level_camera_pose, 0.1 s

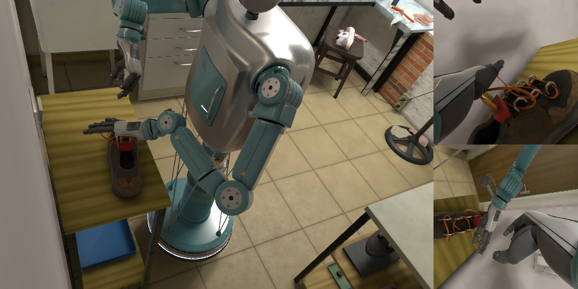R -138 703 801, -47 83 -30, 60 4 -80, 28, tips 15 17 124, 15 76 126, 6 43 74. L -116 882 741, -27 96 7, 96 27 0, 29, tips 55 -104 74, 27 -143 97, 4 -153 102. Base. Camera 1010, 17 73 66, 97 -23 0
R465676450453583470560504420028t500500500i500500500m500500500 L471721435473596507596527500029t500500500i500500500m500500500 B500500500

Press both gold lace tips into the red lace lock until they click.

R465676450453583470560505420028 L471720435473596507596527500029
